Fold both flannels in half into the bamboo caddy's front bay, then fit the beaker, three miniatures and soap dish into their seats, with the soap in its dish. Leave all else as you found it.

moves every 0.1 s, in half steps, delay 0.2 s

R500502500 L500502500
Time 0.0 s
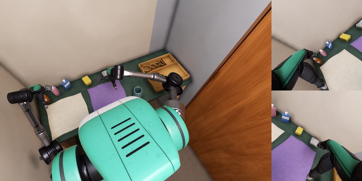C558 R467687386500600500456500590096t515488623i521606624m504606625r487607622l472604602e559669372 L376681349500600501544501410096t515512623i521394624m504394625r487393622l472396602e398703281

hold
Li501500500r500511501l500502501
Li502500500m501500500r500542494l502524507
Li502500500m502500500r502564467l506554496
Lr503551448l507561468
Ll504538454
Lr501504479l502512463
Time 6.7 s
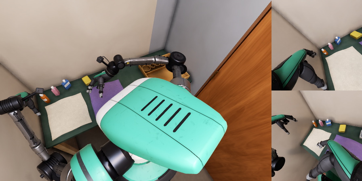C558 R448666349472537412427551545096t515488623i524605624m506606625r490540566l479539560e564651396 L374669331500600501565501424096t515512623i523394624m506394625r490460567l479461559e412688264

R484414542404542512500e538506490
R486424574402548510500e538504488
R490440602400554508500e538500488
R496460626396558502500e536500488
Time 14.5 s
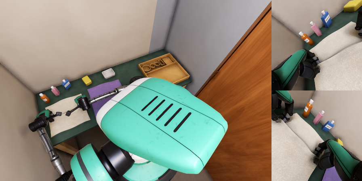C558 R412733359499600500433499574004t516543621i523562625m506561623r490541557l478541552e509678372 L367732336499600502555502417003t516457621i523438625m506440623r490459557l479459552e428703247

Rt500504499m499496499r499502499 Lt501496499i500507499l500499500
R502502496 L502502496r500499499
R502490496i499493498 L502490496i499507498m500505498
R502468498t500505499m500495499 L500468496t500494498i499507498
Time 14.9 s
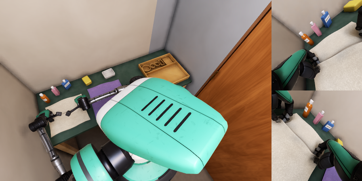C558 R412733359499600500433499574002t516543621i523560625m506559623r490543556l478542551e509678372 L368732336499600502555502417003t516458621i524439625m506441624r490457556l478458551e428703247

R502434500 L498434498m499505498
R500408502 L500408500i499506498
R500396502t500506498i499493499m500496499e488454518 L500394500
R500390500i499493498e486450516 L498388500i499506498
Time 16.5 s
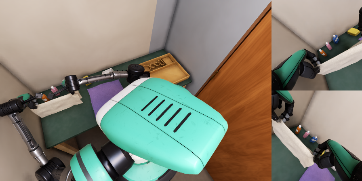C558 R412682359499600500433499574000t517542622i524558625m506556624r490543556l478542551e504657377 L368681335500600502555501416002t516458621i524441625m506442624r490457556l478458551e412688258

B500494479
L502500502 B500491466
B499488454
R504502504 B499485442
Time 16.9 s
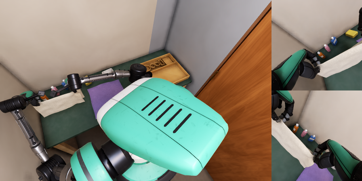C558 R418682365499600500437499578000t517542622i524558625m506556624r489543556l478542551e511657379 L372681345500600502550502413002t516458621i524441625m506442624r490457556l478458551e412688265

B499483434
B499482427
B498481423
B498480421
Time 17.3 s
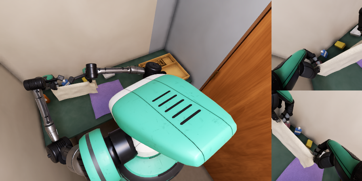C558 R441682386499600500453499588000t516542622i524558625m506556624r489543556l478542551e534657382 L392681374500600502533501406002t516458621i524441625m506442624r490457556l478458551e417688289

B498480423
B499481427
B499483433
B499485440
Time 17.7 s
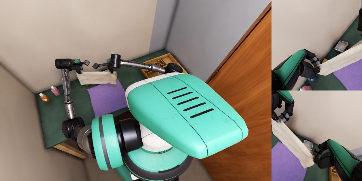C558 R474682405499600500474499596000t516542622i524557625m506556624r489543556l478542551e563657380 L423681404500600501511501401001t517458622i524441625m506442624r490457556l478458551e427688315

B499488451
Lm500504499 B500491463
B500494476
Li499506498
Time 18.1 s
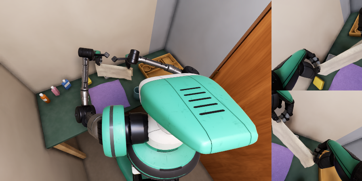C558 R497682413499600500488499599000t516542622i524557625m506556624r489543556l478542551e581657375 L447681420500600501496501400001t517458622i524441625m505442624r490457556l478458551e437688331

Lt499493498m500504498
hold
hold
Lt499493497i499507498m500505498
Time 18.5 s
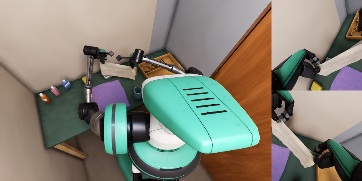C558 R499682414499600501490499600000t516542622i524557625m506556624r489543556l478542551e584657374 L449681421501600501495501400001t517458622i524441625m506443624r490457556l478458551e439688333

hold
hold
Lt499492497
hold
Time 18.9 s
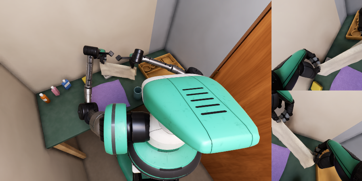C558 R499682414499600501490499599000t516542622i524557625m506556624r489543556l478542551e583657374 L449681421501600501495501400001t517458622i524441625m506443624r490457556l478458551e439688333

hold
hold
hold
hold
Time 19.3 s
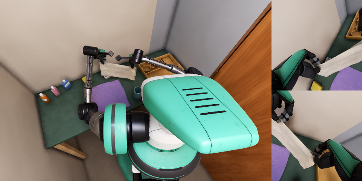C558 R499682414499600501490499599000t516542622i524557625m506556624r490543556l478542551e583657374 L449681421501600501495501400001t517458622i524441625m506443624r490457556l478458551e439688332

hold
hold
hold
hold
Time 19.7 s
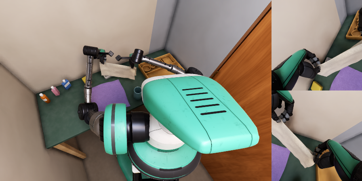C558 R499682414499600501490499599000t516542622i524557625m506556624r489543556l478542551e583657374 L449681421501600501495501400001t517458622i524441625m506443624r490457556l478458551e439688332

hold
hold
hold
hold
hold
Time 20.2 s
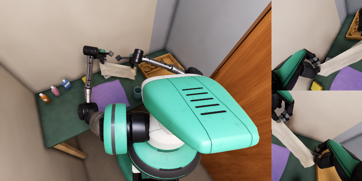C558 R499682414499600501490499599000t516542622i524557625m506556624r490543556l478542551e583657374 L449681421501600501495501400001t517458622i524441625m506443624r490457556l478458551e439688332

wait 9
R516502510500498500500 L516502504500498500500
R536502524500494500500 L534502510500494500500
R568502544500490498500 L564502520500490500500
R594502562500486498500 L590502528500486498500
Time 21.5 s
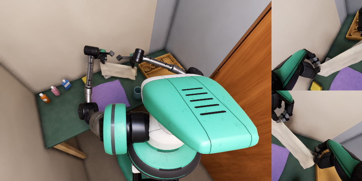C558 R502682416500600501488499599000t516542622i524557625m506556624r489543556l478542551e587658374 L452681422501600501497501400001t517458622i524441625m506443624r490457556l478458551e440688334

R610502574500482498500 L608502532500484498500
R616502576500482498500e588494490 L614502534500482498500
R614502578500482498500e580490486 L614502534500482498500
R612500578500482498500e568490484 L614502534500482498500
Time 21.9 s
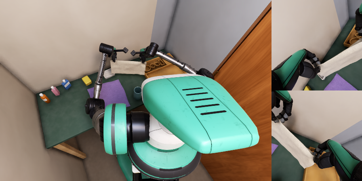C558 R523682430502600501477500597000t516542622i524557625m506556624r489543556l478542551e604658373 L473681429502600501508501400001t517458622i524441625m506443624r490457556l478458551e450688343

R612502576502482498500e556492486 L616500534502482498500
R612502576502482498500e548490486 L618502534502482498500e556466546
R610502576502482498500 L618502534502482498500e536446550
R608500576502482498500 L616502534502482498500e532428552
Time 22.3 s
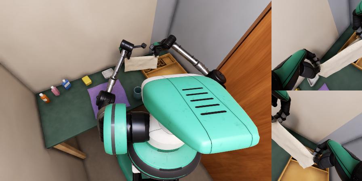C558 R546682447503600501464500593000t516542622i524557625m506556624r489543556l478542551e616657370 L498681436504600501521501402001t517458622i524441625m506443624r490457556l478458551e464684352

R606504574502482496500 L616504534502482498500e542422550
R604502574502482498500 L616504534502482496500e566428544
R600508570502484498500 L614508532502482496500e590444530
R588516562502484498500 L604518528500484496500e588448520
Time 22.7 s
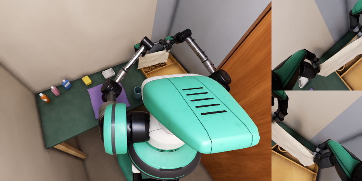C558 R569682463505600502452500588000t516542622i524557625m506556624r489543556l478542551e618653370 L523681444504600503534501406001t516458622i524441625m506443624r490457556l478458551e474669363

R556546536 L566544516e544466510
R524574508 L526572502e500494502
R508584490502500498500 L504584490502500498500e480516498
R510578480 L504582480e482528494
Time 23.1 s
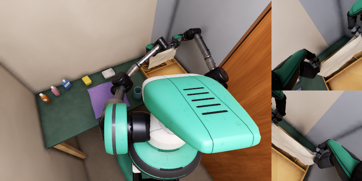C558 R581690472505600503446500584000t517542622i524557625m506556624r489543556l478542551e615654371 L538690448505600503541501409001t516458622i524441625m506443624r490457556l478458551e485662365

R520566466 L516570464
R528554452 L526556450
R532542442 L532544440
R534538436 L532540436
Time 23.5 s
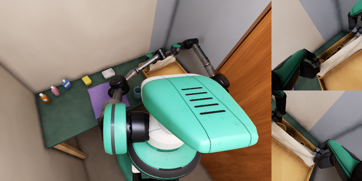C558 R585704466506600504446500584000t517542622i524557625m506556624r489543556l478542551e624662365 L541704442506600504541501409001t516458622i524441625m506443624r490457556l478458551e482670363

R534538436500500500500 L530540436
R532542440 L530544440
R532548442 L530548442
R532552444 L530550444e506524486
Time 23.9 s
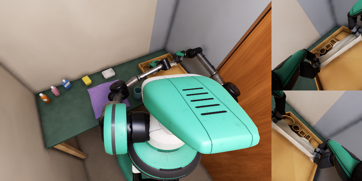C558 R592712453506600505446499584000t517542622i524557625m506556624r489543556l478542551e637667354 L548712429506600504541501409001t516458622i524441625m506443624r490457556l478458551e482677359

R530554446 L528552446e506522486
R528552448 L526552448
R524544458 L522546456
R518534468 L516534468
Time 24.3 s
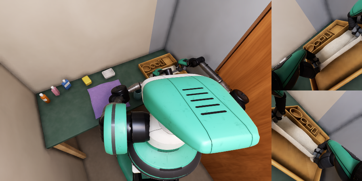C558 R598723441505600505445499584000t517542622i524557625m506556624r489543556l478542551e645669344 L554723417506600504541501409001t516458622i524441625m506443624r490457556l478458551e484682356

R510518484 L508518482
R504508494
L498504500
hold
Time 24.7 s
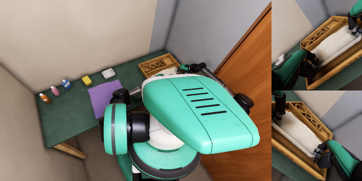C558 R600727437505600504446499584000t517542622i524557625m506556624r489543556l478542551e648669340 L557727413506600504541501409001t516458622i524441625m506443624r490457556l478458551e485685354

hold
Rt500504499i499497499m500499499r500499502l500499501 L500500500t500497499i499503499m500501499r500501502l500501501
R502500500t499493501i499504500m500506500r500499503l501499503 L500498500t499507502i500497500m500494501r500502506l501501503
R502498502t498485502i500509500m500511501r500498508l501498507 Lt499514502i500492500m501490501l501502507
R500496502t498484502i500509500m500511501r500499505l501499504 L500498500t498516502i500492500m501490501l501502506
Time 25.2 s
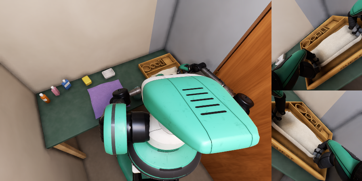C558 R600727437505600504446500584000t517542623i524558625m506556624r490542557l478541551e648669340 L556727413506600504541501409002t516459622i524441625m506443624r490458557l478459552e485685354

R498494500t499489501m500506501 L500494500t499511501m500494500r500500502
R498490498t500496500r500500502l500500502 L500488500t500504500m500498500r500500502l500501502
R500482498 L500480500r500500502l500500502
R500476500r500500502 L500476500r500500502
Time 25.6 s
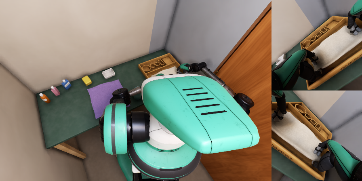C558 R600726437505600504446499584026t515526624i524567625m506567625r490541562l479540556e648668340 L556726413506600504541501409027t515474624i524433625m506432625r490459562l479461558e485684354

R500482500r500500502l500500501 L500484500r500500502
L500494500
Rr500499501
Rl501499501 Lr500500501
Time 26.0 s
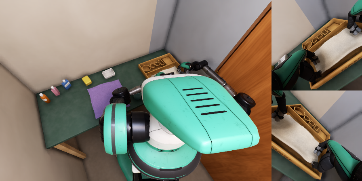C558 R600722437505600504446499584026t515526624i524567625m506567625r490541565l478540559e649667340 L556722413506600504541501409027t515474624i524432625m506432625r490459565l478461560e485684355

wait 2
R498504500 L500504498
hold
L500504500
hold
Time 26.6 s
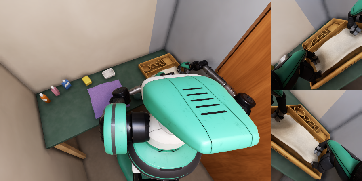C558 R600722437505600504446500584026t515526624i524567625m506567625r490540566l479539560e649667340 L556722413506600504541501409027t515474624i524432625m506432625r490459566l478461560e485684355

hold
hold
R500486498 L500486498
R496466498 L496466498
R480438498 L480438498e482476516
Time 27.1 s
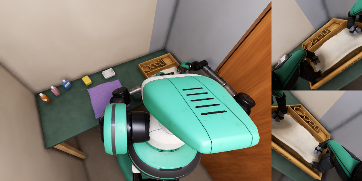C558 R600722437505600504446500584026t515526624i524567625m506567625r490540566l479539560e649667340 L556722413506600503541501409027t515474624i524432625m506432625r490459566l478461560e485683355

R460422494t500497500i500503500m500503500 L458422496t500504500i500496500m500497500e464474518
R426434488t500491500i500508500m500509500e490484522 L426434490t500509500i500491500m500491500e434484508
R398462482498502502500i500508500 L396464486498502502500m500492500e408498494
R380486480 L380488484498504502500e394504480
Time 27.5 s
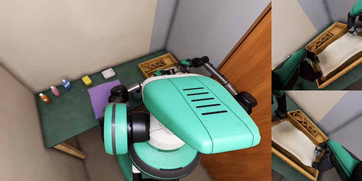C558 R595708436505600504446499584029t515525624i524569625m506569625r490540566l479539560e648663343 L551708412506600504541501409030t515476624i524430625m506431625r490459566l479461560e477680357

R378500480 L376500484498504502500e390506468
R378504480 L376506482e390502458
R380504478500502502500 L378506480498502502500e392494450
R380504474 L378506478498502502500e394486442
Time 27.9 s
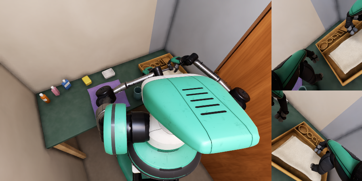C558 R570705432505600503446500584043t515518624i524576625m506576625r490540566l479539560e639668351 L526705409505600504538501408044t515483624i524424625m506424625r490459566l479461560e454681350

R380504470500502502500 L378506474498504504500e398480434
R380506466 L380506470e400472426
R382506464500500502500 L382506468498502502500e404460416
R386506458500500502500 L384506464498502502500e408448408
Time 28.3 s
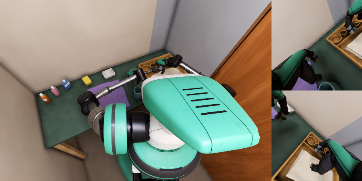C558 R545706426503600503448499585044t515517624i524576625m506576625r490540566l479539560e626672360 L500706403503600503536501407044t515483624i524424625m506424625r490459566l479461560e432677336

R386504454500502502500 L384506458498504502500
R388504450498502502500 L386506452
R390504448 L388504450500502502500
R392506444500500502500 L390504448500502502500
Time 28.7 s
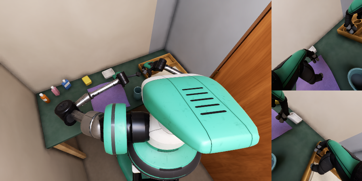C558 R520707416502600502448499586044t515517624i524576625m506576625r490540566l479539560e609676365 L476707395502600502534501406044t515483624i524424625m506424625r490459566l479461560e414664314

R392506440e414504510 L390506446498504502500
R394510440500502502500e412500504 L390508444
R398516442500502502500e414502496 L394514444498502500500
R412532450e426508488 L410530452500502500500
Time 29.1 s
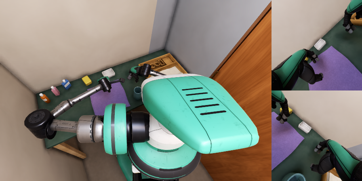C558 R498708404501600502449499586044t515517624i524576625m506576625r490540566l479539560e590677367 L453708384501600502532501405044t515483624i524424625m506424625r490459566l479461560e408636293

R432552460500500502500e444516484 L428552462500502502500
R454570474e466510488 L452570476
R472578484500500502500e484492502 L470578486
R488568494e496484510 L486568492
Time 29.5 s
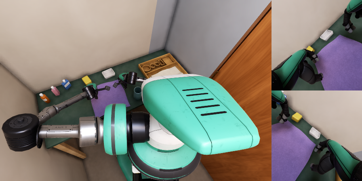C558 R481715394500600501449499586044t515517624i524576625m506576625r490540566l479539560e577679364 L435715374500600501531501405044t515483624i524424625m506424625r490459566l479461560e410624285

R496548500e500492506 L496550496500500500500
R500524500 L502526500
hold
hold
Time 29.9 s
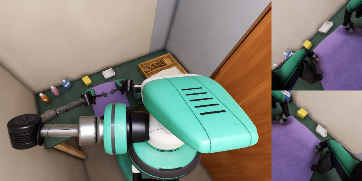C558 R478728393500600501449499586044t515517624i524576625m506576625r490540566l479539560e576678365 L433728373501600501531501405044t515483624i524424625m506424625r490459566l479461560e409630288

R502502500
hold
hold
R500508500 L500506500
R502516498 L502514500
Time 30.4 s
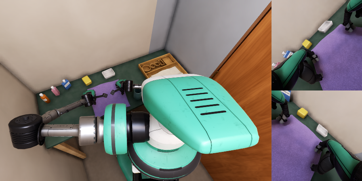C558 R478728393500600501449499586044t515517624i524576625m506576625r490540566l479539560e577678365 L433728373500600501531501405044t515483624i524424625m506424625r490459566l479461560e409630288

R504522498 L502522498
R506526498498500502500 L504524498
R504522498 L504522500
R502514498 L502514500
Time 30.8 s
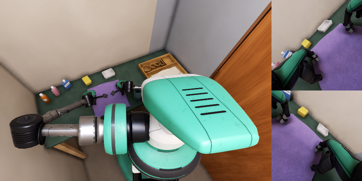C558 R479731393499600501449499586044t515517624i524576625m506576625r490540566l479539560e577680364 L433731373500600501531501405044t515483624i524424625m506424625r490459566l479461560e408633289

R502512498t500506500i500494500m500494500 L500510500t500494500i500505500m500505500
Rt500511500i500489500m500489500 Lt500489500i500510500m500510500
R500510500t501506499i500497499m500497499l500500499 Lt500495500i500501500m500501500
R500510500t501514498i499495499m500493498r500500497l500500498 L500510498t501488498i499504499m500504498r500500498l500500498
